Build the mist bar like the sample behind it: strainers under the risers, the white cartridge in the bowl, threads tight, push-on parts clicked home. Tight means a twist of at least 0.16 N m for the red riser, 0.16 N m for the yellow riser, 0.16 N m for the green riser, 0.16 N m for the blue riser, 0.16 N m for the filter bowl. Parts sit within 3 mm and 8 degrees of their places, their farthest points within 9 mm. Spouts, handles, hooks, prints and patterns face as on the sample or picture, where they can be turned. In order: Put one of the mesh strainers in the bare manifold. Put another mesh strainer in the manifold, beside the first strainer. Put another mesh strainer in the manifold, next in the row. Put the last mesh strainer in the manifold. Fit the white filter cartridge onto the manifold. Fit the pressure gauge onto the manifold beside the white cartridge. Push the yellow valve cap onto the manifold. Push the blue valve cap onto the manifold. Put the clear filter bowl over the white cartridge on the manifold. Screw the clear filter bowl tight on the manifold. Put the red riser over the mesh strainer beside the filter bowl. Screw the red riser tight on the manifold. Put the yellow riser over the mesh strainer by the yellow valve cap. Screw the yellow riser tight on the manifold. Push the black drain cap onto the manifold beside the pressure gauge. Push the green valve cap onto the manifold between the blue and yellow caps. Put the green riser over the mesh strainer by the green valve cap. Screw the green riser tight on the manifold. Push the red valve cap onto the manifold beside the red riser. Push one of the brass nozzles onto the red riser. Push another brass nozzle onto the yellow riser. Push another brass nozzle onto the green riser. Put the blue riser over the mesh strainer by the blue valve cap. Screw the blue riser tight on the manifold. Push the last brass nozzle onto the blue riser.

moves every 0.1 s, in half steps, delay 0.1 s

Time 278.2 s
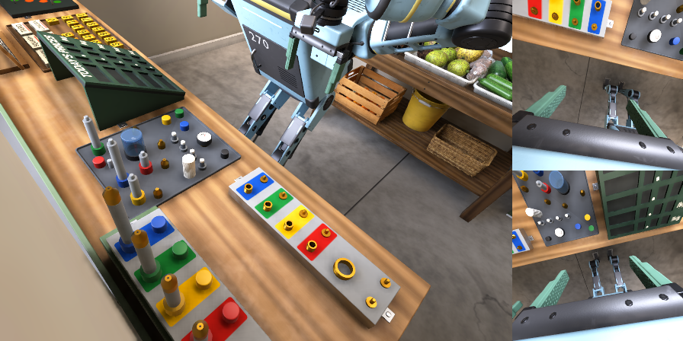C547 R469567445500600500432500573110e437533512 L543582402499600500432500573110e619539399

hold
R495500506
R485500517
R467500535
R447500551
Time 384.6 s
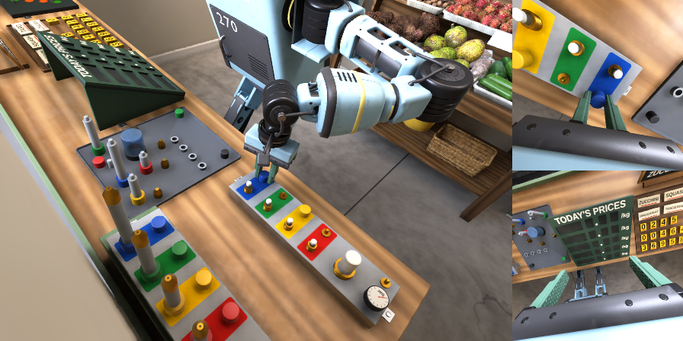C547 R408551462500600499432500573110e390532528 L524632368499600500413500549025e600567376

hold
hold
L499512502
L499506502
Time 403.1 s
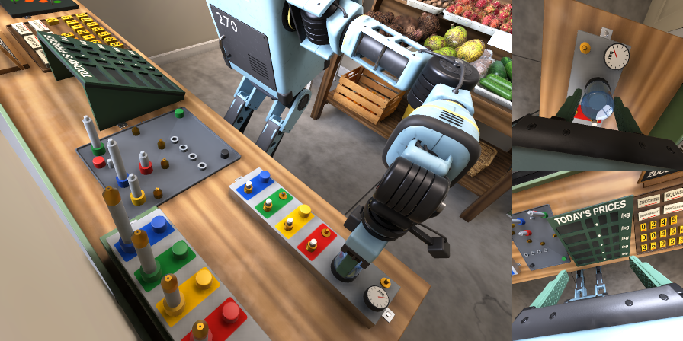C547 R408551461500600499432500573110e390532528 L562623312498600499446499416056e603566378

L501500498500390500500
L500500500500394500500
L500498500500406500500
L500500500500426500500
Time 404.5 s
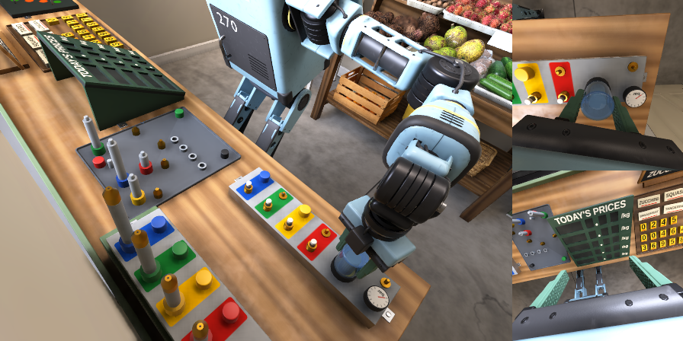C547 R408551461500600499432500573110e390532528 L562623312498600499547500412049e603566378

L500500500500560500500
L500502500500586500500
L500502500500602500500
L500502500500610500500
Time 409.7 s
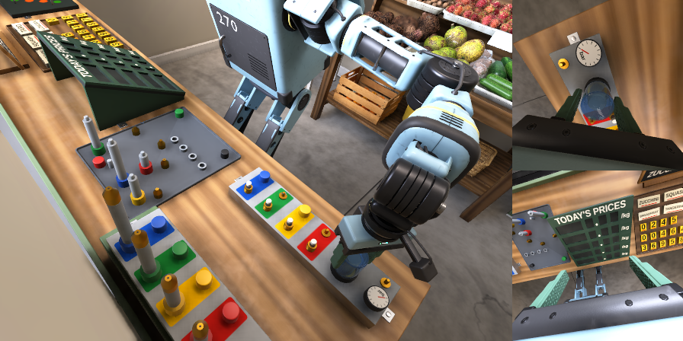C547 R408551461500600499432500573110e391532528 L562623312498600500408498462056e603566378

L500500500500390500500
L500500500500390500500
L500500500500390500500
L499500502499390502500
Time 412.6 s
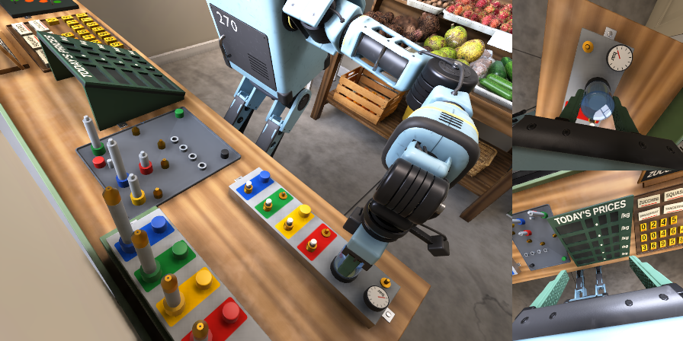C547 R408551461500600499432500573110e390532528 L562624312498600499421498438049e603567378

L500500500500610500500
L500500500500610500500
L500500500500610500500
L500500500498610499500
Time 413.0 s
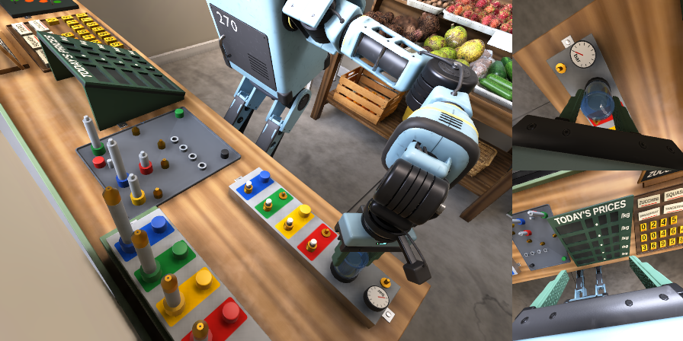C547 R408551461500600499432500573110e390532528 L562624312498600500401498515049e603567378

L500500500498610499500
L500500500500610500500
L500500500500610500500
L500500500498610499500
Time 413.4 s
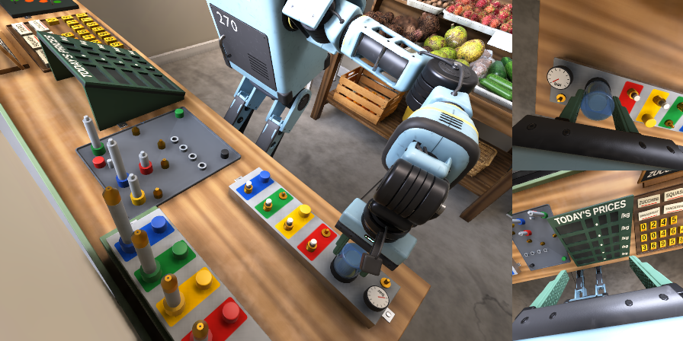C547 R408551461500600499432500573110e390532528 L562624312498600500442499582049e603567378

L500500500498610499500
L500500500498610499500
L500500500498610499500
L500500500498610499500
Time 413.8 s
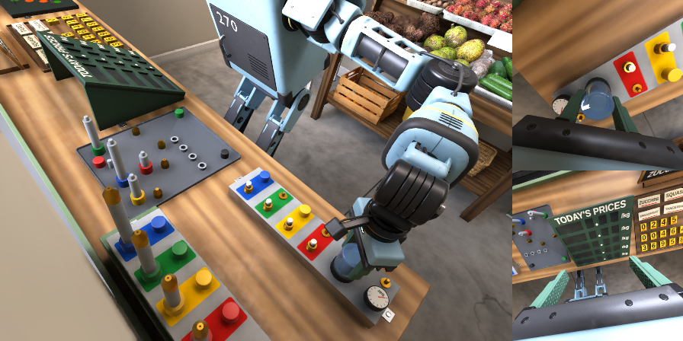C547 R408551461500600499432500573110e390532528 L562624312498600500520500598049e603567378

L500500500498612499500
L500500500497610501500
L500500500497610501500
L500500500498610499500
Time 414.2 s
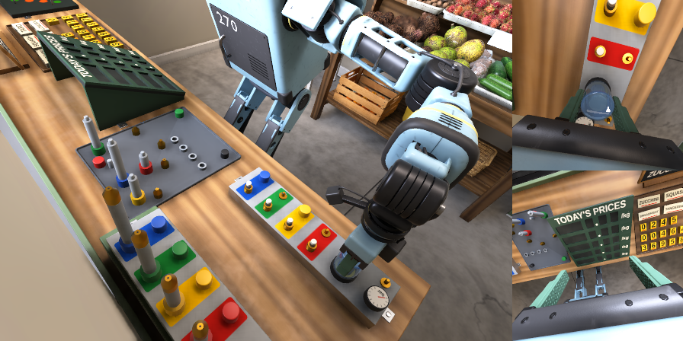C547 R408551461500600499432500573110e391532528 L562624312498600500585502553049e603567378

L500500500500604500500
L500500500500576500500
L500498500500544500500
L500498500499526502500
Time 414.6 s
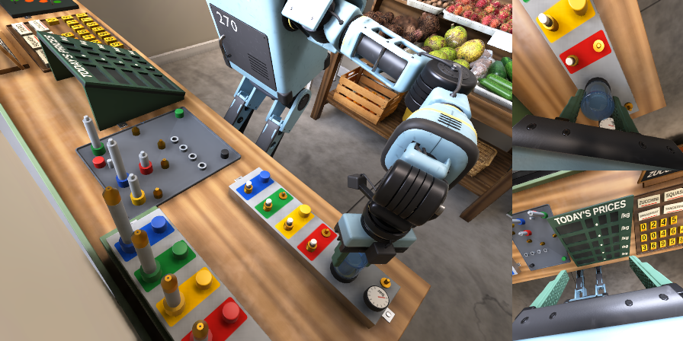C547 R408551461500600499432500573110e391532528 L562624312499600500600501501049e603568378

L500498500497522501500
L500498500500524500500
L500498500500522500507
L500498500500514500500
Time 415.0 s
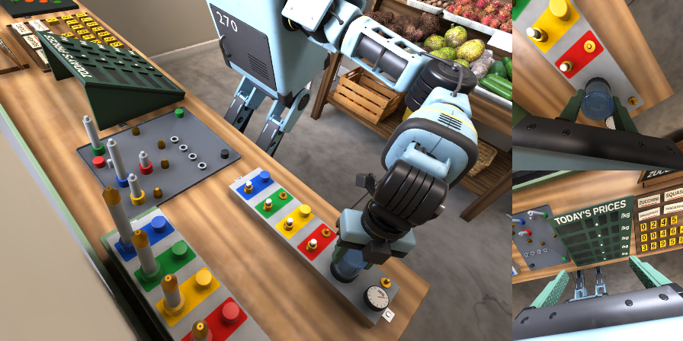C547 R408551461500600499432500573110e391532528 L562624312498600500598501482055e603567378

hold
hold
L500502500500494500500
L500502500500470500500
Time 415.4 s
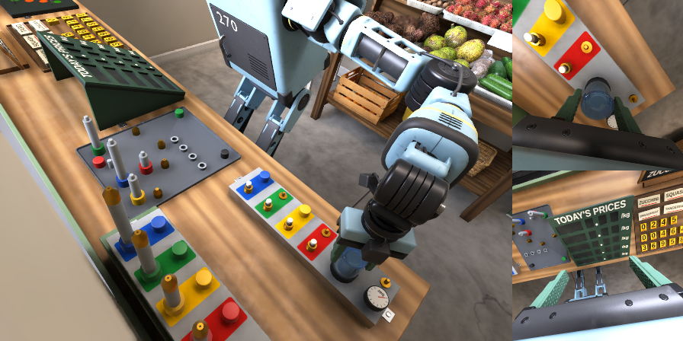C547 R408551461500600499432500573110e390532528 L562624312498600500598502481056e603567378

L500500500500442500500
L500500500500416500500
L500500500500400500500
L500500500500394500500
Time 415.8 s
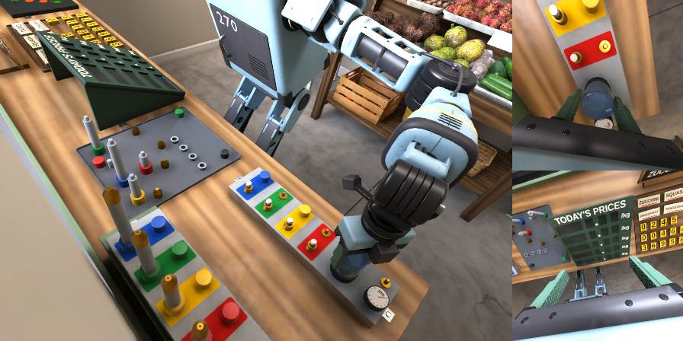C547 R408551461500600499432500573110e390532528 L562624312498600499593502537056e603567378

L500500500500392500500
L500500500502392501500
L500500500502392501500
L500500500500392500500
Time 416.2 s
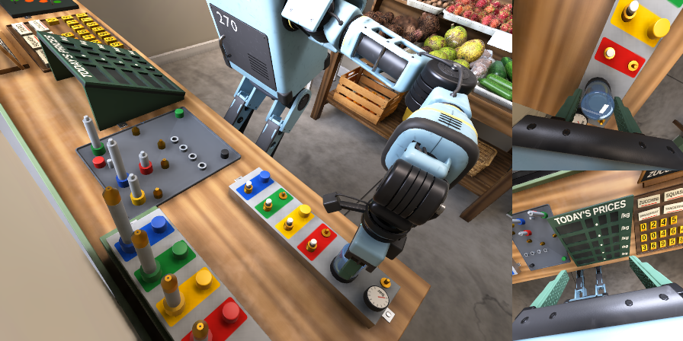C547 R408551461500600499432500573110e390532528 L562624312498600500539501592056e603568378

L500500500500392500500
L500500500500392500500
L500500500500392500500e501494498
L500500500500392500500
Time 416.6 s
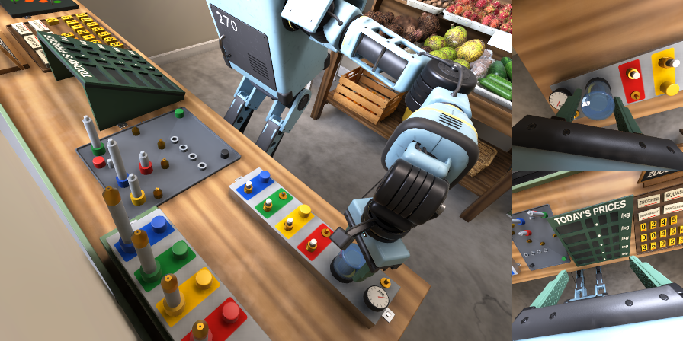C547 R408551461500600499432500573110e390532528 L562624312499600499461500592056e603567378

L500498500500390500500
L499500502502392501500
L500500500501392503500
L500500500500392500500
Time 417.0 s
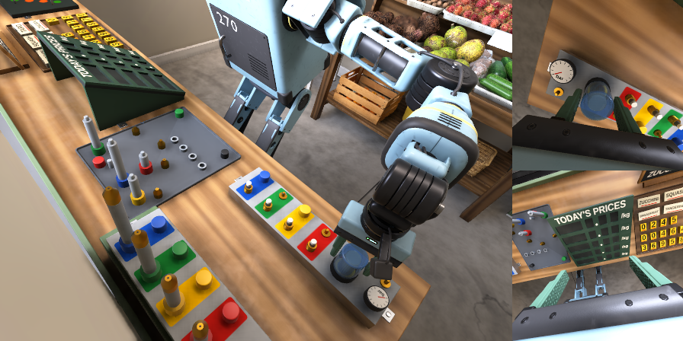C547 R408551461500600499432500573110e391532528 L562624312498600499407498536056e603567378

L500500500500392500500
L500500500502392501500
L500500500502392501500
L500500500500392500500
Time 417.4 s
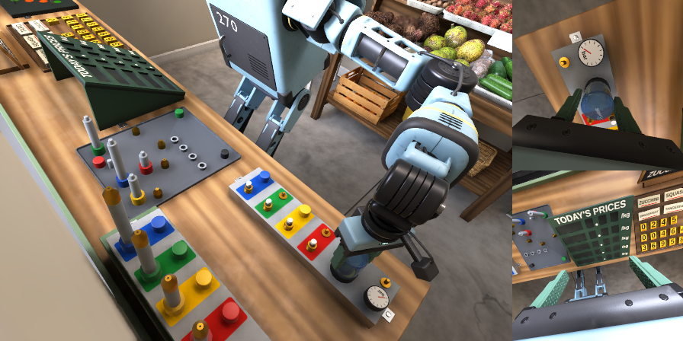C547 R408551461500600499432500573110e390532528 L562624312498600500409498458056e603567378

L500500500500394500500
L500500500500406500500
L500500500500426500500
L500500500500458500500
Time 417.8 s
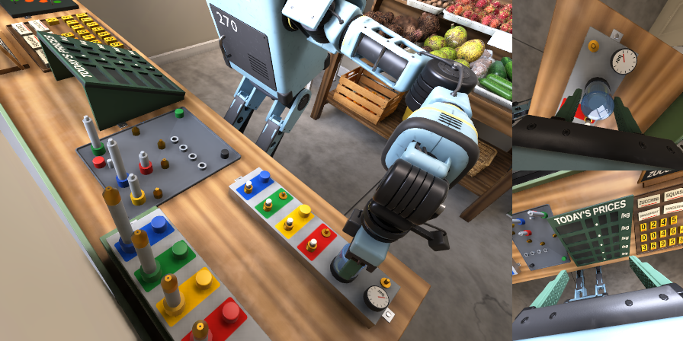C547 R408551461500600499432500573110e390532528 L562624312498600500456499410056e603567378

hold
L500500500500498500500
L500500500500500500491
hold
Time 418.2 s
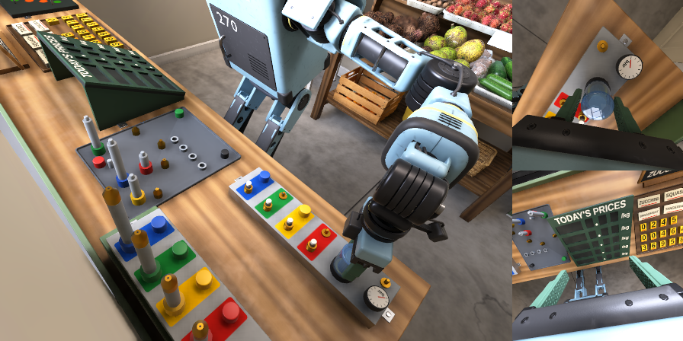C547 R408551461500600499432500573110e390532528 L562624312498600500462499407050e603567378

hold
L500500500500500500496
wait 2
L500500500500528500500
L500500500500556500500
L500500500500580500500
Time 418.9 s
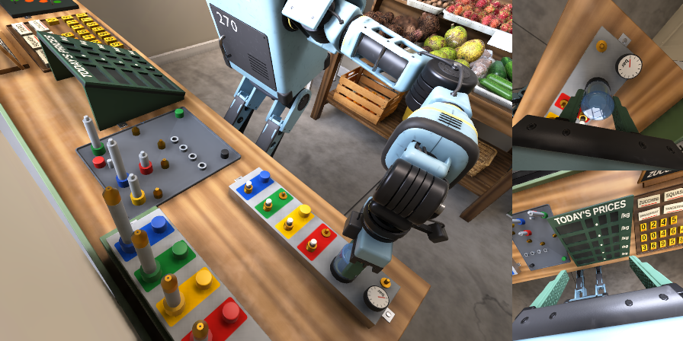C547 R408551461500600499432500573110e390532528 L562624312498600500450499414049e603567378

L500500500500594500500
L500500500500600500500
L500500500500600500500
L500500500500602500500
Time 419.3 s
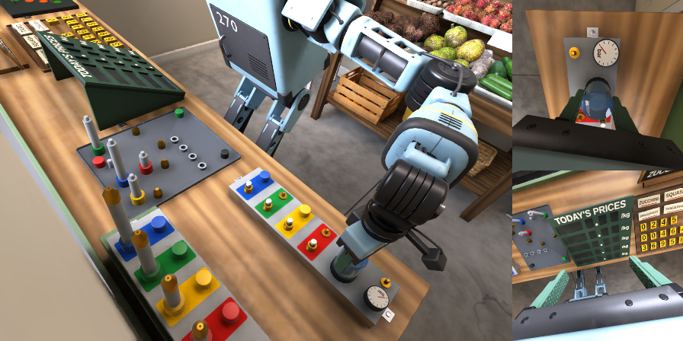C547 R408551461500600499432500573110e391532528 L562624312498600500410498456049e603567378

L500500500498602499500
L500500500498602499500
L500500500500600500500
L500500500500600500500
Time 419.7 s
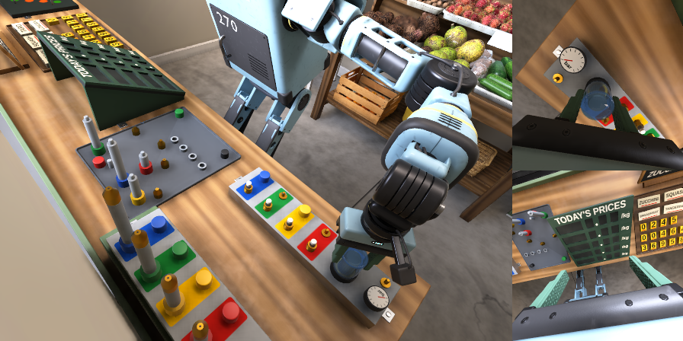C547 R408551461500600499432500573110e390532528 L562624312498600500408499538049e603568378

L500500500499602502500
L500500500499602502500
L500500500498600499500
L500500500498586499500
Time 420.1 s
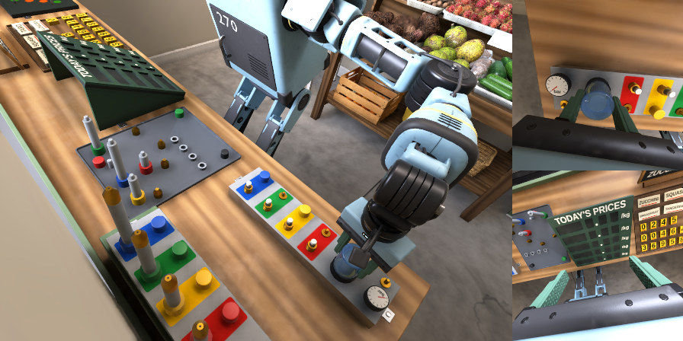C547 R408551461500600499432500573110e390532528 L562624312498600500450499586049e603568378

L500500500499572502500
L500500500499554502500
L500500500498538499500
L500500500498522499500
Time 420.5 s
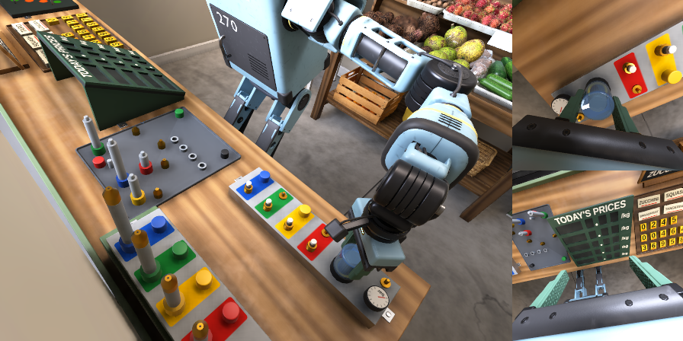C547 R408551461500600499432500573110e390532528 L562624312498600500504500600049e603568378

hold
hold
L500500500500502500510
hold
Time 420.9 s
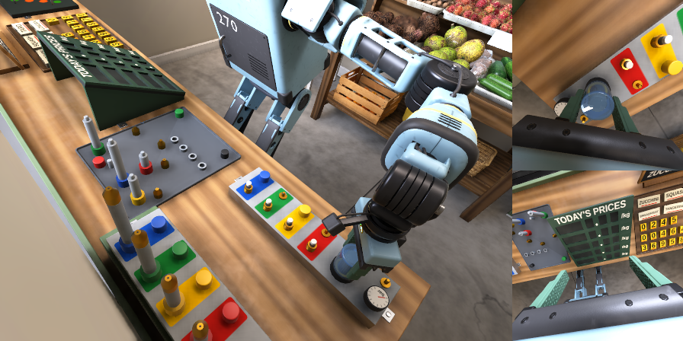C547 R408551461500600499432500573110e390532528 L562624312498600500510500600049e603568378

hold
hold
hold
hold
L500488500
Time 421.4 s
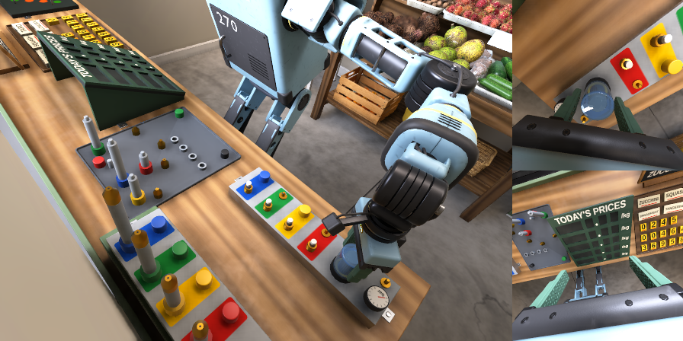C547 R408551461500600499432500573110e390532528 L562624312498600500511500599059e603568378

L500472500
L497456501
L490450506
L463458519500498500500
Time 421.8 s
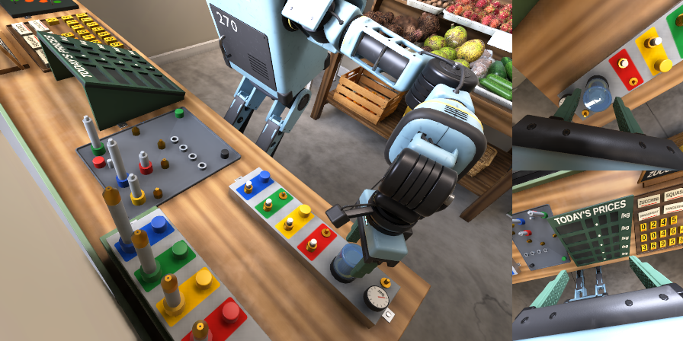C547 R408551461500600499432500573110e391532528 L561616312498600500511500599059e603567378

L434470536500496500477
L415482547500496500500
L411490551500496500500
L407496554
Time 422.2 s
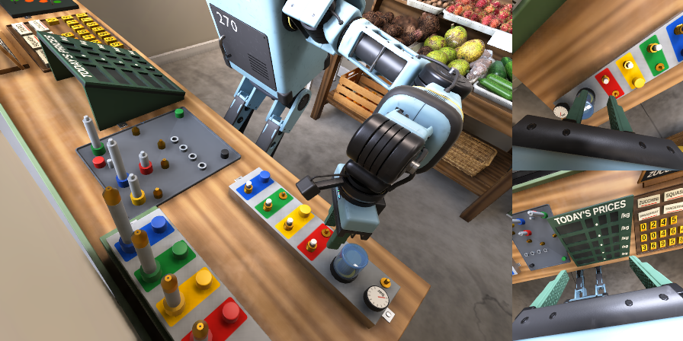C547 R408551461500600499432500573110e390532528 L545611322499600499508501600036e599571376

L406498553500496500500
L406500553
L406502551502496501500e448528478
L406504551502496501500e446518479
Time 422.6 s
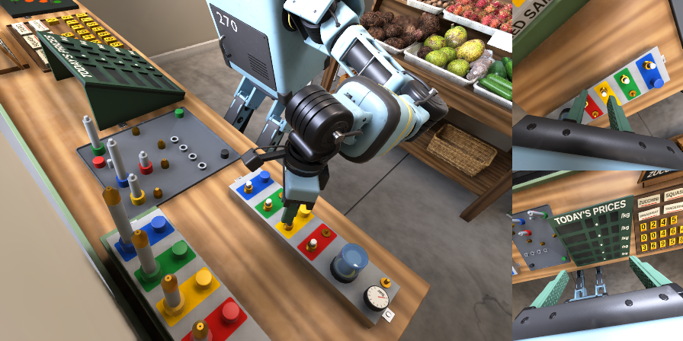C547 R408551461500600500432500573110e391532528 L525611333499600500505500600036e589579371

L407504554500496500500e444510478
L407506554e439502478
L408506552500498500500e437496479
L406504551502496501500e431494481
